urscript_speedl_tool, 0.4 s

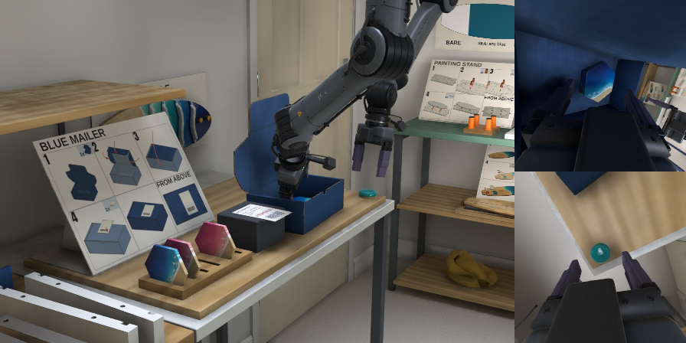R 306 495 1899, -16 98 -14, -65 0 76, 78. L 92 498 1717, 7 76 65, 39 -62 68, 94. Base. Camera 589, 0 25 97, 100 1 0

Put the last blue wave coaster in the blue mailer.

speedl(in_tool([0.000, 0.000, 0.000, 0.00, 0.00, 0.00]), a=5) # right
rq_move(44) # right
speedl(in_tool([0.001, -0.003, -0.003, 0.00, 0.00, 0.00]), a=5) # left
rq_move(0) # left
set_base([0.000, 0.000, 0.000])
